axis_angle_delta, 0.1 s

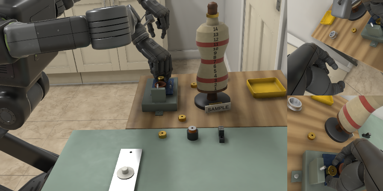R 474 32 59, 0 1 -100, 86 -51 0, 14, tips 16 27 124, 15 68 126, 6 44 70, -9 40 62, -21 39 58. L 456 242 138, 0 0 -100, -86 51 0, 16, tips 15 -25 124, 15 -68 125, 7 -44 74, -10 -40 66, -22 -39 59. Base. Camera 560 -923 518, -14 87 -48, 99 10 -10

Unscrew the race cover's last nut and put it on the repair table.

right position: 0.0 0.0 0.0; rotation: -0.02 0.01 -1.00 19.7; gripper: 0.7; thumb: 0.0 0.4 0.0; index: 0.0 -0.6 0.0; middle: 0.0 0.0 0.4; ring: -0.1 0.0 0.3; little: 0.0 0.0 0.1
left position: 0.0 0.0 0.0; rotation: -0.53 -0.82 -0.22 0.1; gripper: 1.6; thumb: 0.0 0.0 0.0; index: 0.0 0.0 0.0; middle: 0.0 0.0 0.0; ring: 0.0 0.0 0.0; little: 0.0 0.0 0.0
base: 0.0 0.0 0.0
